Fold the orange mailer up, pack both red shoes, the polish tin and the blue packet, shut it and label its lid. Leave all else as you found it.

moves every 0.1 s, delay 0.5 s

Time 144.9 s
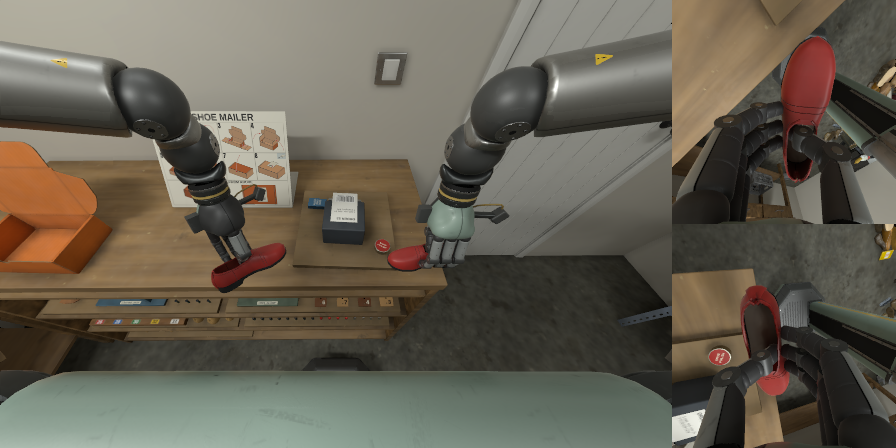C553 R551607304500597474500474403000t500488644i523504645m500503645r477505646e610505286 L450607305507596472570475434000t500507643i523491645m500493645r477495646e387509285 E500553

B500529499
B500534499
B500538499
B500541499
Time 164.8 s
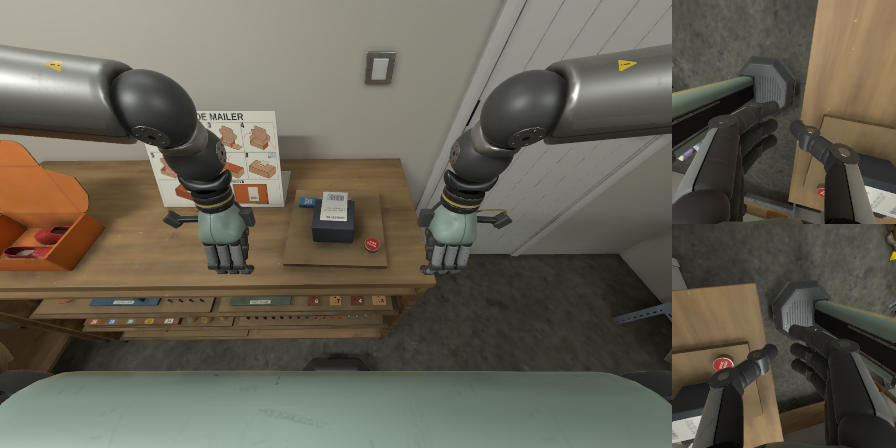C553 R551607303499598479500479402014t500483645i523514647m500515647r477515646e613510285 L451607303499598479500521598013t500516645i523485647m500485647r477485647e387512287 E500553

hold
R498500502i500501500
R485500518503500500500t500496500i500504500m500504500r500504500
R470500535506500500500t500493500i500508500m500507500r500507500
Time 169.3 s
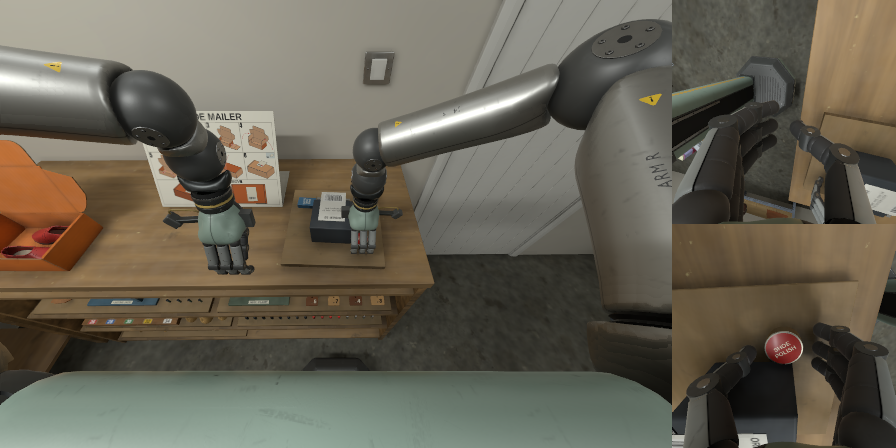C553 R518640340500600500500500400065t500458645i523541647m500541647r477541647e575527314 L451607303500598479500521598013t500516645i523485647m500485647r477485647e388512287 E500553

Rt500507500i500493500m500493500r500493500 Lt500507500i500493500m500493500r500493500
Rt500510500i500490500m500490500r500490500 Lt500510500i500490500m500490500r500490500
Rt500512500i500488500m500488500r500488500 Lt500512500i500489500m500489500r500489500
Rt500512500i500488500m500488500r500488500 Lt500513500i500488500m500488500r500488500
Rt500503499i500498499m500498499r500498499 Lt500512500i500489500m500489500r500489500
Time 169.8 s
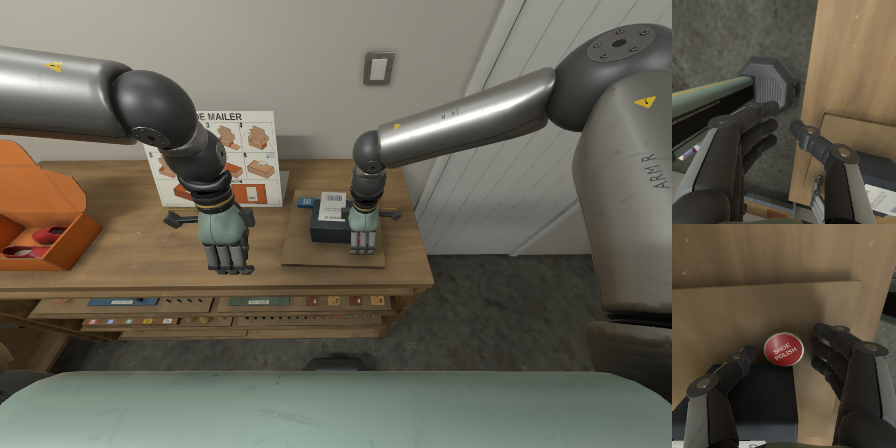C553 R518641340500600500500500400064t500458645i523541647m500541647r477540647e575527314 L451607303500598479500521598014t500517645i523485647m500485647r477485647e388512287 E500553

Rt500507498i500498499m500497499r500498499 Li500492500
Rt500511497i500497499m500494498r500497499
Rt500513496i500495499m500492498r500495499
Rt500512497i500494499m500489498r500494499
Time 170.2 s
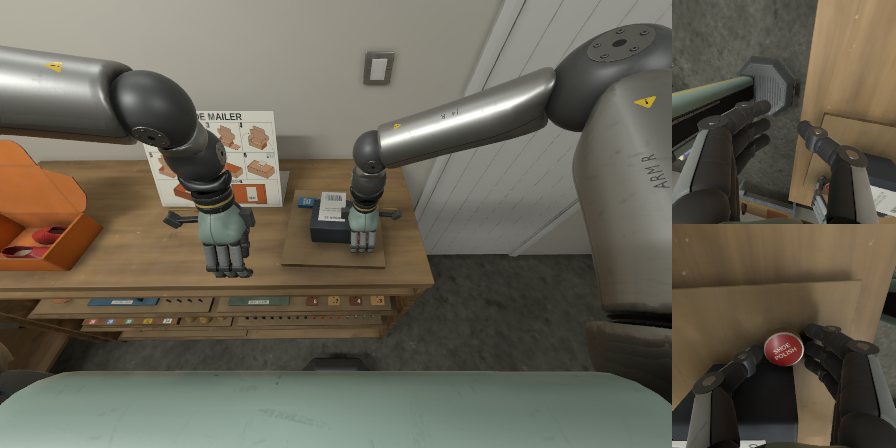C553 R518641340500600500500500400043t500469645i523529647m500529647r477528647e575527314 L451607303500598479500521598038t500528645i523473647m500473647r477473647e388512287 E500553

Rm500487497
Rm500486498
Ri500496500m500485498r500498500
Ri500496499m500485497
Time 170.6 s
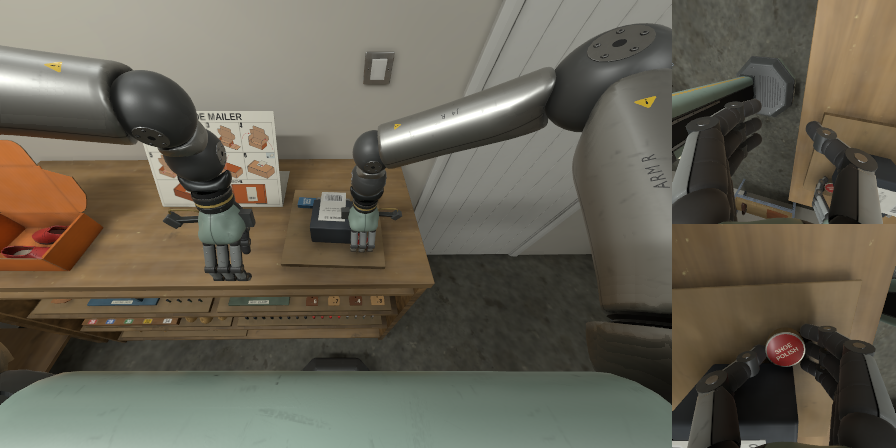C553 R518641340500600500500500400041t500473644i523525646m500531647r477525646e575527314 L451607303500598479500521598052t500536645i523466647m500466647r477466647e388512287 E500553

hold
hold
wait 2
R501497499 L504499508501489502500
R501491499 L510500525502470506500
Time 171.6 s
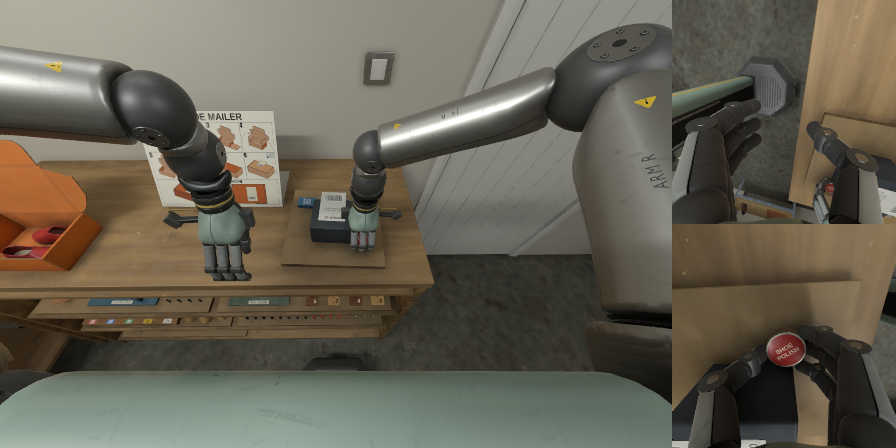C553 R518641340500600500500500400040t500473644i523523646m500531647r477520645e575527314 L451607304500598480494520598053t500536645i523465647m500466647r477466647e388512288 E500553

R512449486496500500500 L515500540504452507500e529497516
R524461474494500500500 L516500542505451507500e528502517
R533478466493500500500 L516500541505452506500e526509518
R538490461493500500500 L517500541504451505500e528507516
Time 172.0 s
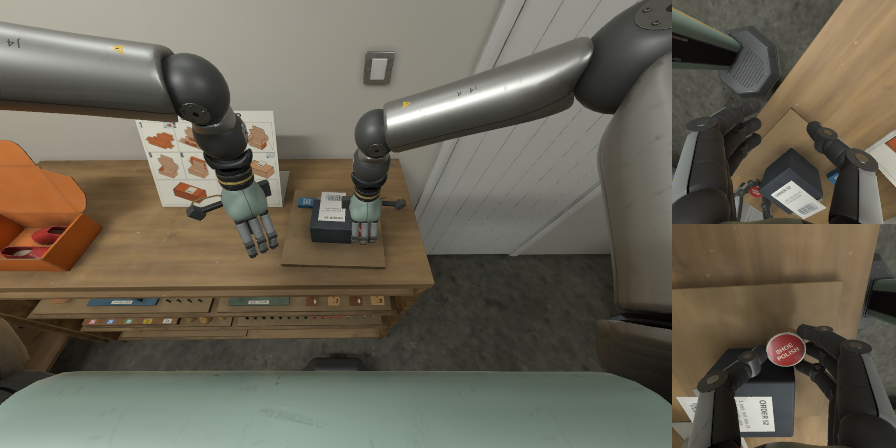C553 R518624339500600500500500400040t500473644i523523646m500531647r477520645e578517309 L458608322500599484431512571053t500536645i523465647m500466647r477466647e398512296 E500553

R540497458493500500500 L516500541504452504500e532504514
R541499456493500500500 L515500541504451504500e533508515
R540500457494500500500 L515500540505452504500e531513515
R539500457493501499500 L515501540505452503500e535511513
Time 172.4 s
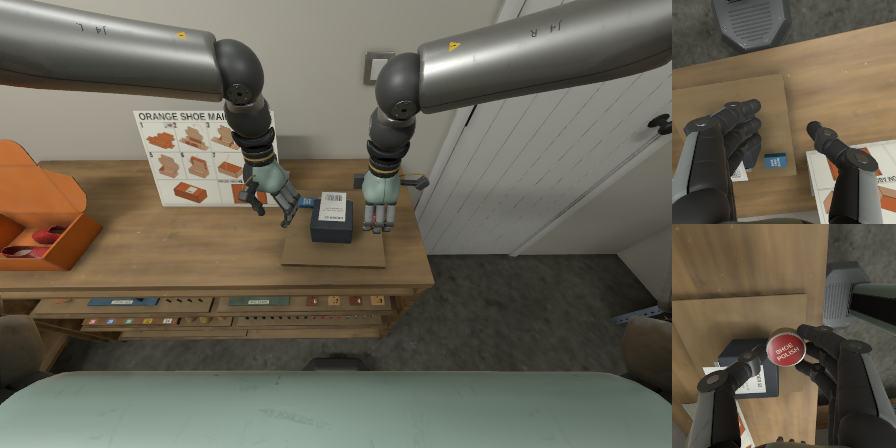C553 R527607330500600493500493400040t500473644i523523646m500531647r477520645e589507301 L465608341500599489400500507053t500536645i523465647m500466647r477466647e410513303 E500553

R529500467494501499500 L513504539504452502500e536514512
R513499485 L512510538504452501500e535522513
R502499496 L509521530504459501500
L504534516503473501500
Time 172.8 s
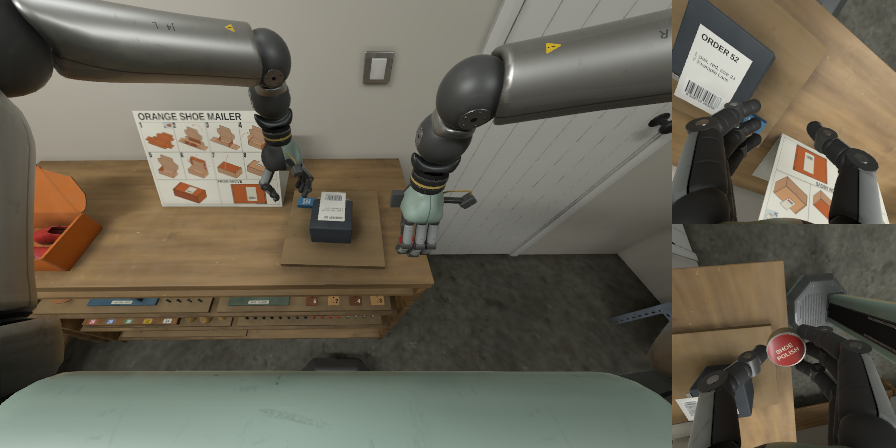C553 R545607311499599484500484401040t500473644i523523646m500531647r477520645e607508290 L471608359500600494422496438053t500536645i523465647m500466647r477466647e423516309 E500553

L500532505502487500500
L499515499502495499500
L499502497
hold
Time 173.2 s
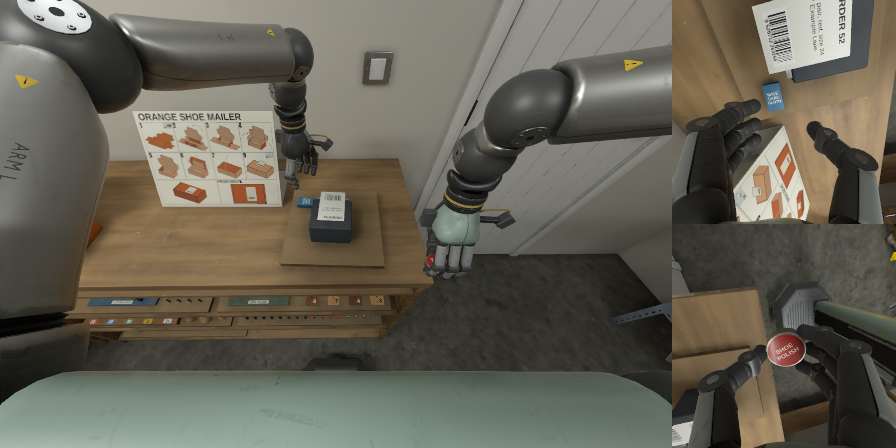C553 R553607303500598479499479402040t500473644i523523646m500531647r477520645e614510285 L477613376500600498480498402053t500536645i523465647m500466647r477466647e437525315 E500553

hold
hold
hold
R499500500 L498500499
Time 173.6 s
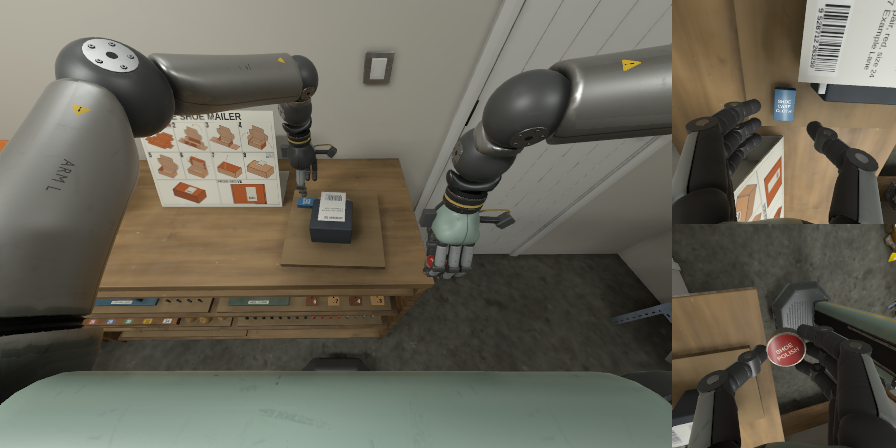C553 R553607303500598479499479402040t500473644i523523646m500531647r477520645e615510284 L477622377500600500493500400053t500536645i523465647m500466647r477466647e437530316 E500553

L497500499
R499499499
L499499499
hold
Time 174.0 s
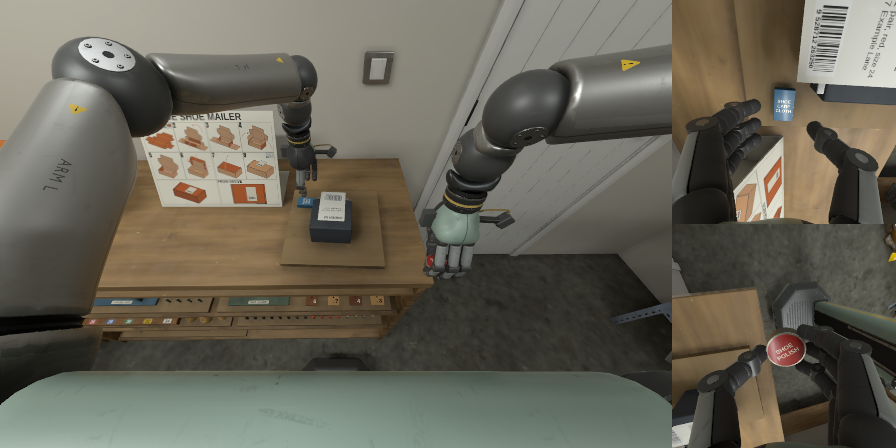C553 R553607303500598479499479402040t500473644i523523646m500531647r477520645e614510285 L477622377500600500492500400053t500536645i523465647m500466647r477466647e437531316 E500553

R499499499 L500502498
L500515498
L500529498500501500500
L500535499
L499534499500501500500
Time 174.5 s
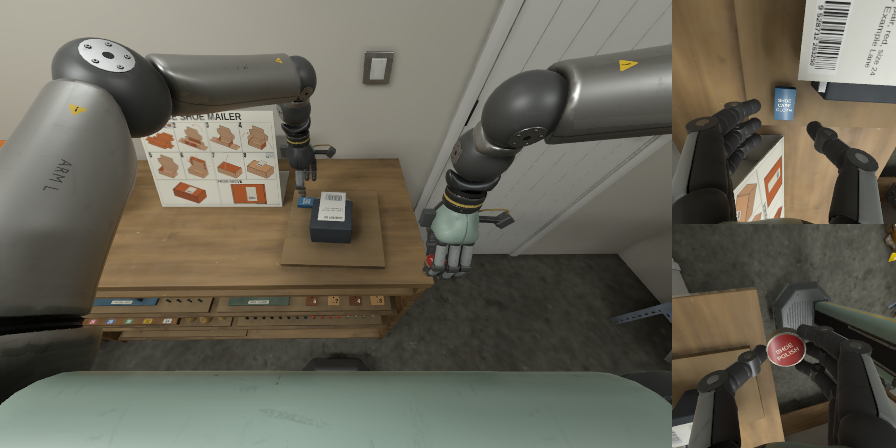C553 R553607303500598479499479402040t500473644i523523646m500531647r477520645e614510285 L477622378500600500492500400053t500536645i523465647m500466647r477466647e437531316 E500553

L499526498500501500500
L499515498
L500507498
L499504499
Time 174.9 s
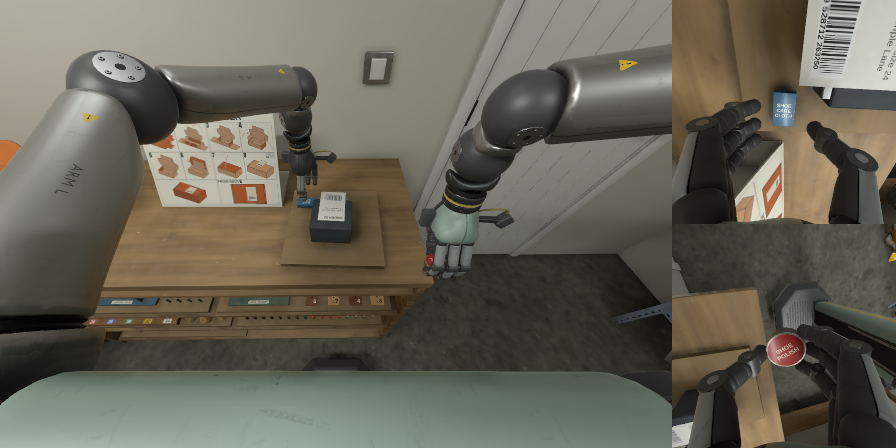C553 R552607303500598479499479402040t500473644i523523646m500531647r477520645e614510285 L477630377500600500491500400053t500536645i523465647m500466647r477466647e438537318 E500553

hold
Lr500499500
Lm500499500
Li500499500
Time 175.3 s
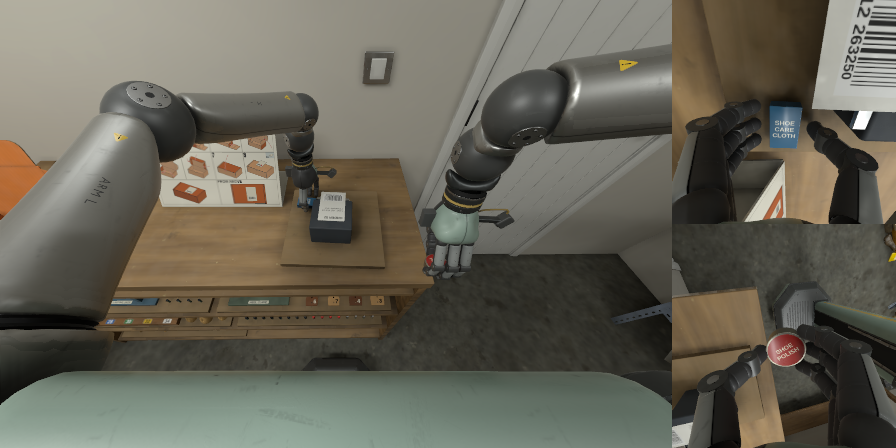C553 R552607303500598479499479402040t500473644i523523646m500531647r477520645e614510285 L477640377500600500490500400053t500536645i523465647m500466647r477466647e438542319 E500553

L499500498t500499500i500501500m500502500r500502500
Lt500495500i500505500m500505500r500505500
Lt500492500i500509500m500509500r500509500
Lt500489500i500512500m500511500r500511500
Lt500488500i500512500m500512500r500512500
Lt500497500i500501500m500501500r500501500
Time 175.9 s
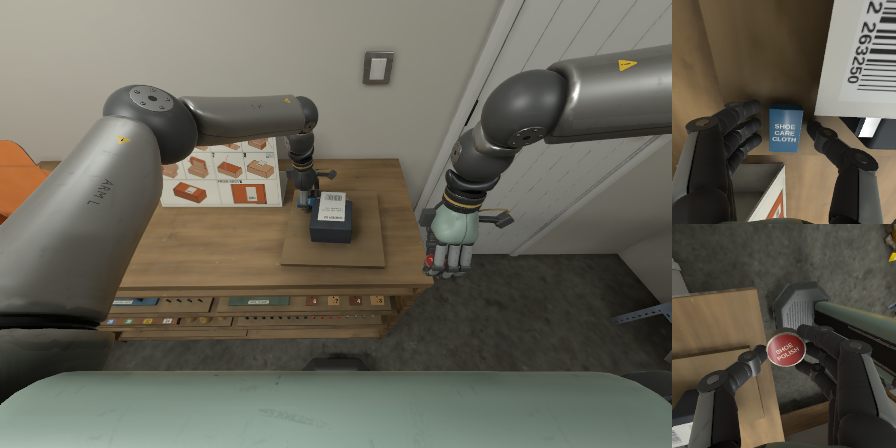C553 R552607303500598479499479402040t500473644i523523646m500531647r477520645e614510285 L477641378500600500490500400053t500536645i523466646m500466647r477466647e438543319 E500553

Lt500496499i500501499m500501499r500502499
Lt500491497i500504498m500503498r500504498
Lt500487496i500506498m500507498r500507498
L499500499i500506499
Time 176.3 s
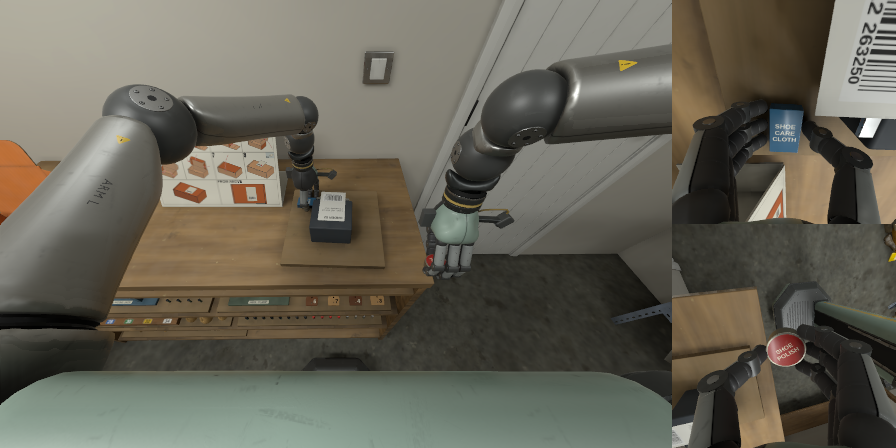C553 R552607303500598479499479402040t500473644i523523646m500531647r477520645e614510285 L477641378500600500490500400034t500527645i523476647m500476647r477476647e438543319 E500553

Li500507499m500507499
Lr500507499
hold
hold
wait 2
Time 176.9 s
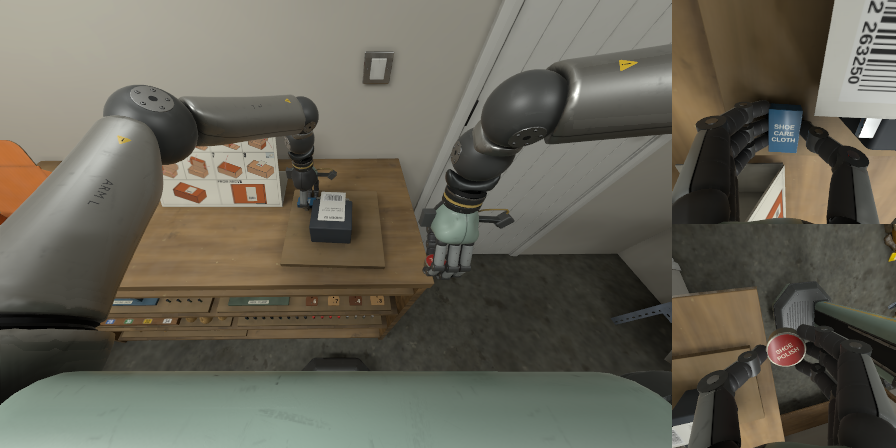C553 R552607303500598479499479402040t500473644i523523646m500531647r477520645e614510285 L477641378500600500490500400031t500525644i523476646m500476646r477477646e438543319 E500553

L499499498
L499494498
L499487499e503491499
L499473499
L499461498
L499456498
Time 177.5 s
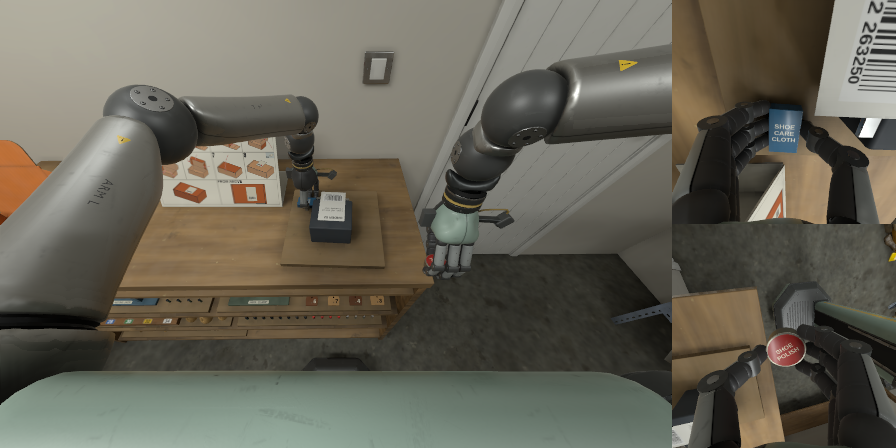C553 R552607303500598479499479402040t500473644i523523646m500531647r477520645e614510285 L477641377500600500490500400031t500526644i523476646m500477646r477477647e438543319 E500553

L499457497500501500500
L497458492499505500500
L495461484499512500500e493472491
L491469474498527500500e484470488
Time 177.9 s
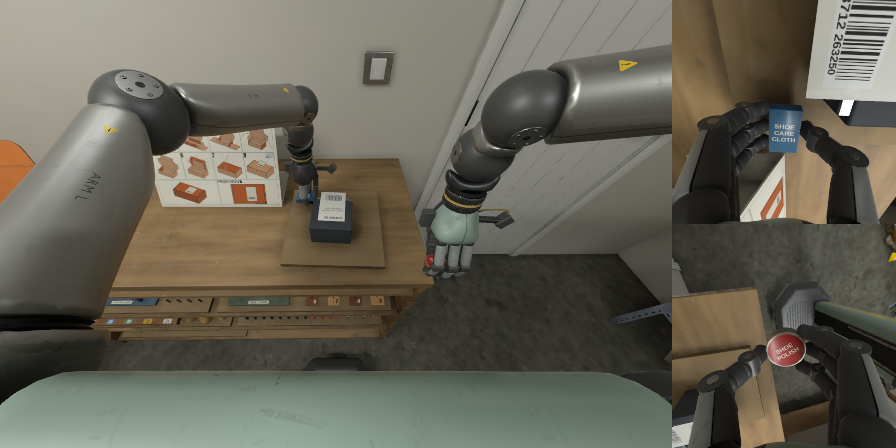C553 R552607303500598479499479402040t500473644i523523646m500531647r477520645e614510285 L477631377500600500490500400031t500526644i523477646m500477646r477477647e437536317 E500553

L487479465497542499500e478473487
Rt500510498i500496499m500485496 L485489461496548498500
L485496460496548498500
L485499459496549498500
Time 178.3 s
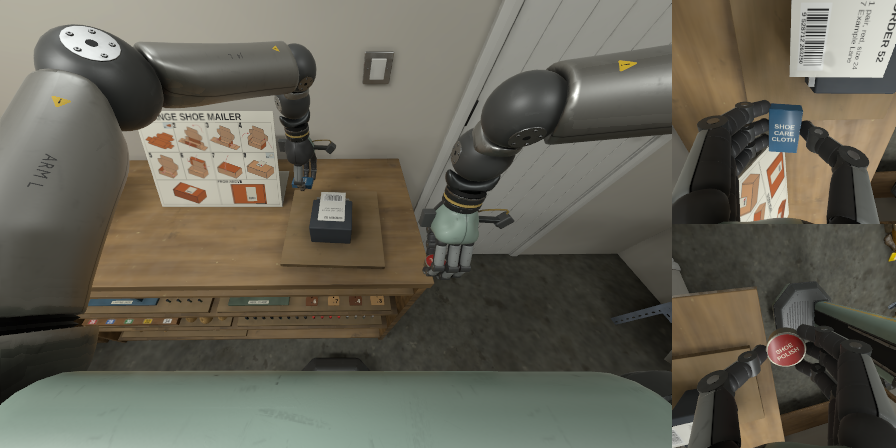C553 R552607303500598479499479402040t500473644i523523646m500531647r477520645e614510285 L476613374500600500482500402031t500526644i523477646m500477646r477477647e434524314 E500553

L485500459496548497500e479485486
L486500458496549496500e480484484
L486499458496549496500
L485499459496548495500
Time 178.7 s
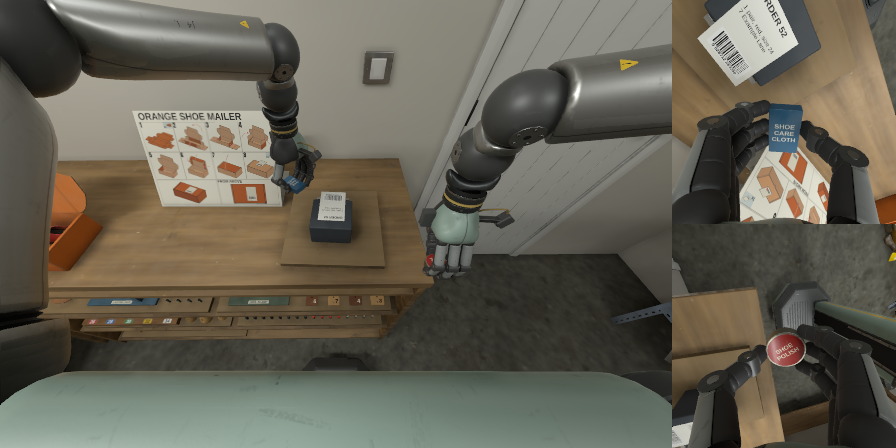C553 R552607303500598479499479402040t500472645i523523646m500530647r477520645e614510285 L471607358500600496424497435031t500526644i523477646m500477646r477477647e422514308 E500553

L485499459495547494500
L485499459495548494500e477500488
L485499458496549494500e477501487
L486500459496548493500e480497485
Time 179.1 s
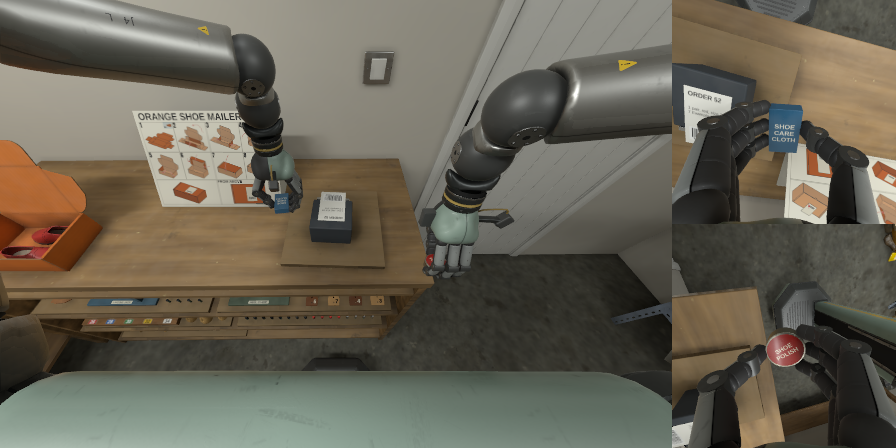C553 R552607303500598479499479402040t500472645i523523646m500530647r477520645e614510285 L465607340500600491400500504031t500526644i523477646m500477646r477477647e412507301 E500553

L486500458496549492500e480498484
L486499459496548491500e476507486
L486499462496545491500
L491500476497528495500
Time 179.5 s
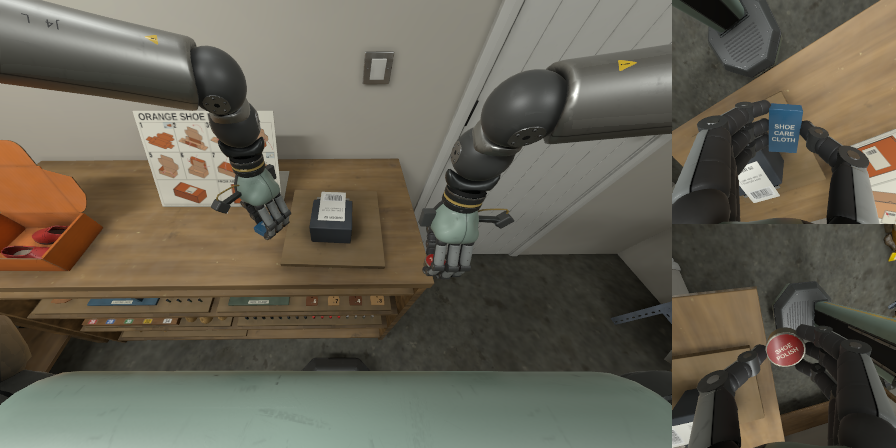C553 R553607303500598479499479402040t500472645i523523646m500530647r477520645e614510285 L459607323500599485428510568031t500526644i523477646m500477646r477477647e401506294 E500553

L497499492
L501499499499501500500
hold
hold
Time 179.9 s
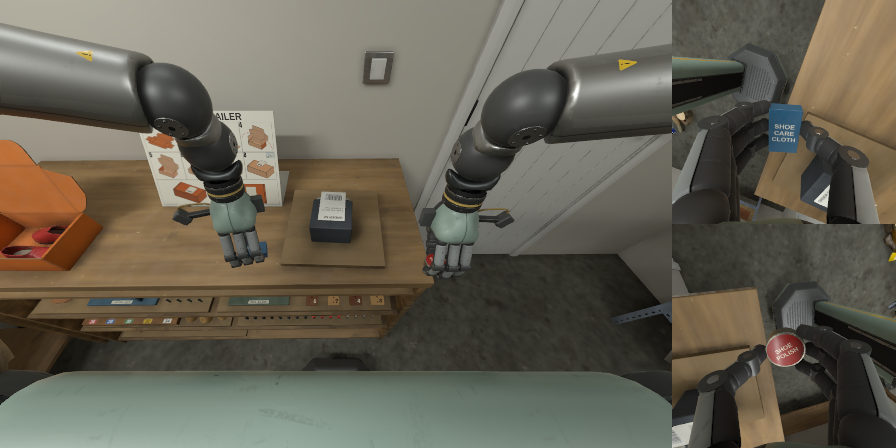C553 R553607303500598479499479402040t500472645i523523646m500530647r477520645e614510285 L452607305500598480492520598031t500526644i523477646m500477646r477477647e391507287 E500553

B500503500
B499507500
B498512500
B498517500
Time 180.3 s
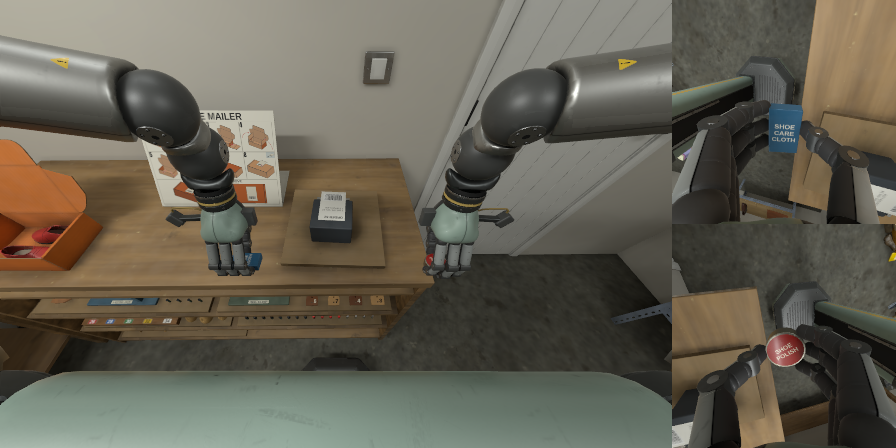C553 R552607304500598479499479402040t500472645i523523646m500530647r477520645e614510285 L452607304500598479500521598031t500526644i523477646m500477646r477477647e390507286 E500553

B498523499
B497528499
B496533499
B495536499
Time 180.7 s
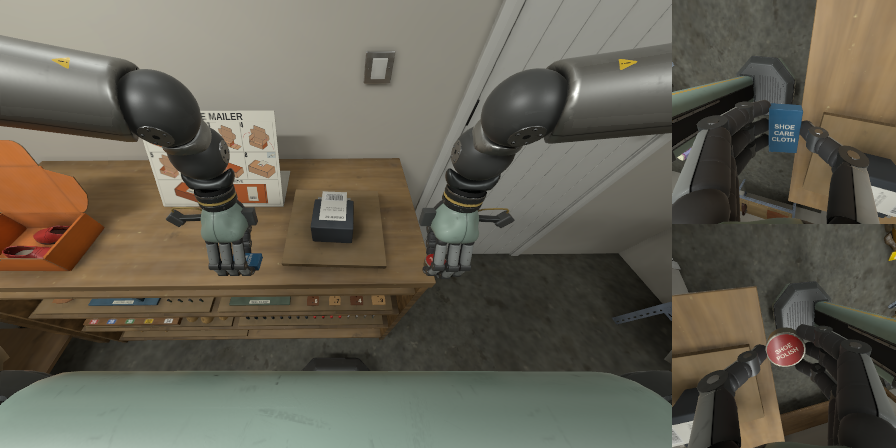C553 R552607303500598479499479402040t500472645i523523646m500530647r477520645e614510285 L452607304499598479500521598031t500526644i523477646m500477646r477477647e390507286 E500553

B495540499
B494546500
B494550499
B494552499
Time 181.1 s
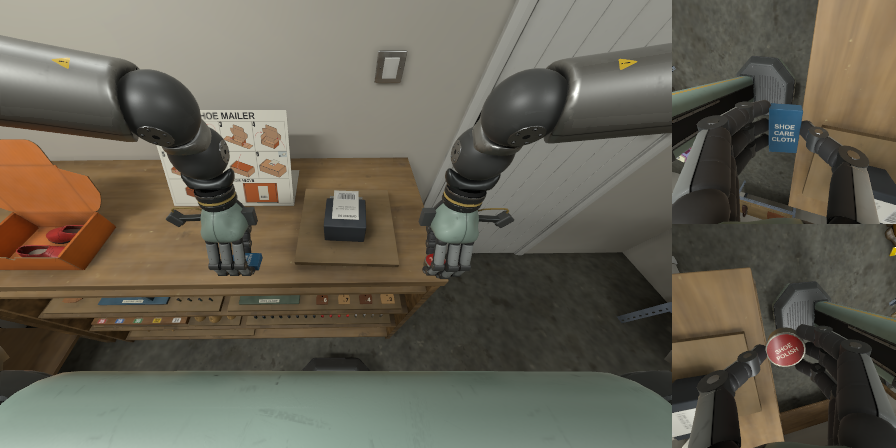C553 R552607303500598479499479402040t500472645i523523646m500530647r477520645e614510285 L451607304499598479500521598031t500526644i523477646m500477646r477477647e390507286 E500553

B493556499
B493560499
B493562499
B492564499
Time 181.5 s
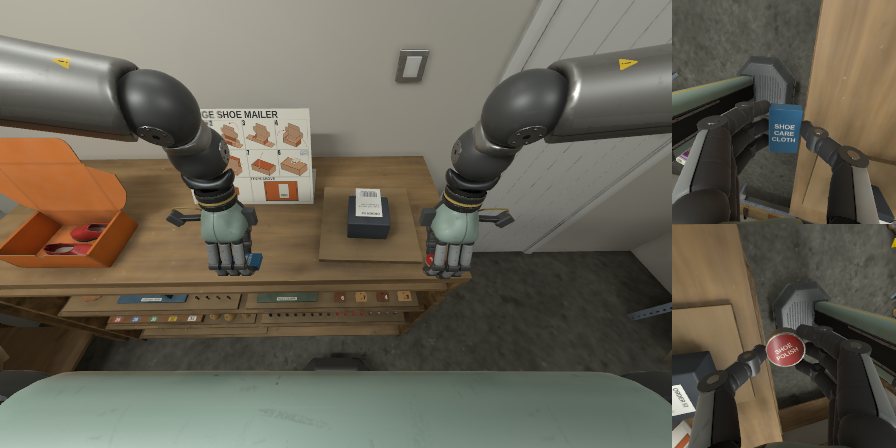C553 R552607304500598479499479402040t500472645i523523646m500530647r477520645e614510285 L452607304499598479500521598031t500526644i523477646m500477646r477477647e390507286 E500553

B491568498
B492568498
B492572499
B492571499
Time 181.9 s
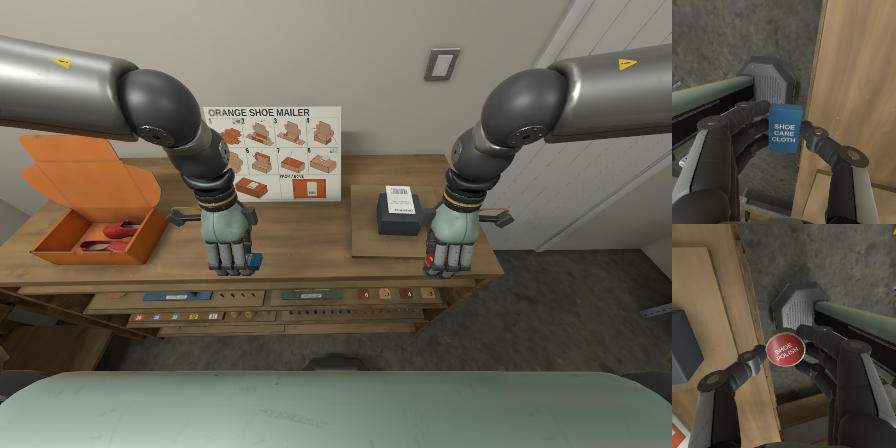C553 R553607304500598479499479402040t500472645i523523646m500530647r477520645e615510285 L452607304500598479500521598031t500526644i523477646m500477646r477477647e391507286 E500553

B491573499
B491573498
B491574498
B491575498
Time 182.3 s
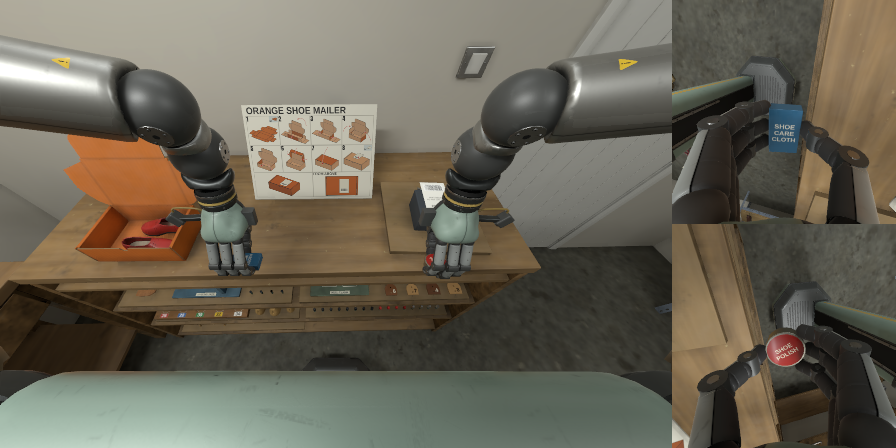C553 R552607304500598479499479402040t500472645i523523646m500530647r477520645e614510285 L452607304500598479500521598031t500526644i523477646m500477646r477477647e390507286 E500553

B491572499
B491572499
B491573499
B492569498
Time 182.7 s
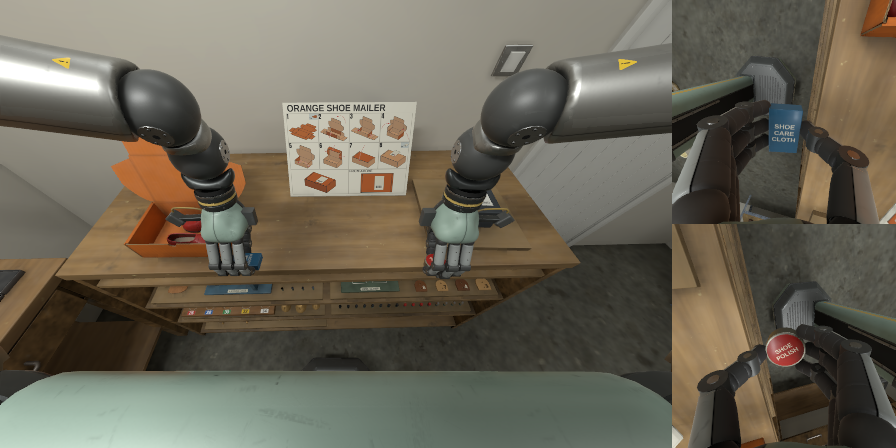C553 R552607303500598479499479402040t500472645i523523646m500530647r477520645e614510285 L452607304499598479500521598031t500526644i523477646m500477646r477477647e390507286 E500553

B492567499
B492565499
B492564499
B493561498
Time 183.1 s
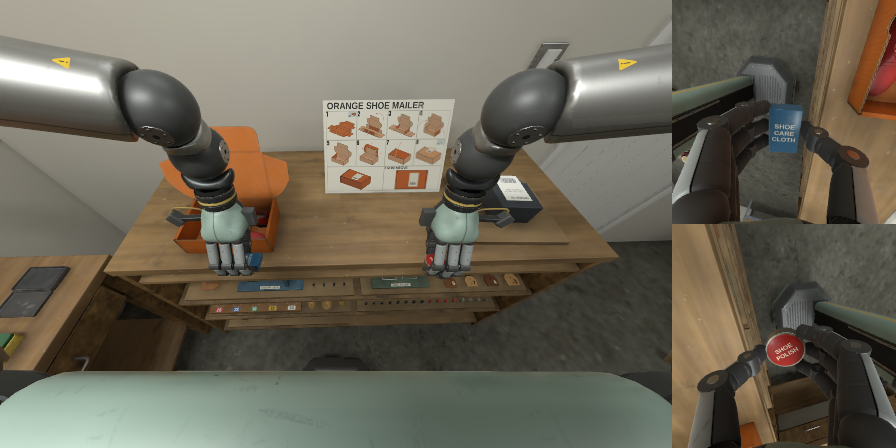C553 R553607304500598479499479402040t500472645i523523646m500530647r477520645e614510285 L452607304500598479500521598031t500526644i523477646m500477646r477477647e391507286 E500553

B493558499
B494553499
B494551499
L502499499 B494547499
